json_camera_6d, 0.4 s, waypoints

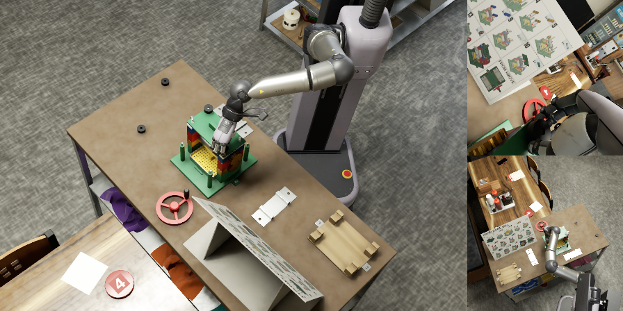R -27 -19 1739, -5 54 84, -54 69 -48, 21, tips 7 22 104, 19 54 105, 3 57 106, -10 50 102. Base. Camera 1646, 6 -54 -84
{"arm": {"position": [-0.027, -0.019, 1.739], "rotation": [0.841, 0.477, -0.255, -0.539, 0.693, -0.480], "gripper": 0.021, "thumb": [0.007, 0.022, 0.104], "index": [0.019, 0.054, 0.105], "middle": [0.003, 0.057, 0.106], "ring": [-0.010, 0.050, 0.102]}, "base": [0.000, 0.000, 0.000]}

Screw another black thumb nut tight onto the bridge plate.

{"arm": {"position": [-0.028, -0.019, 1.738], "rotation": [0.830, 0.493, -0.260, -0.555, 0.683, -0.475], "gripper": 0.030, "thumb": [0.006, 0.017, 0.104], "index": [0.018, 0.060, 0.105], "middle": [0.003, 0.062, 0.106], "ring": [-0.010, 0.056, 0.102]}, "base": [0.000, 0.000, 0.000]}
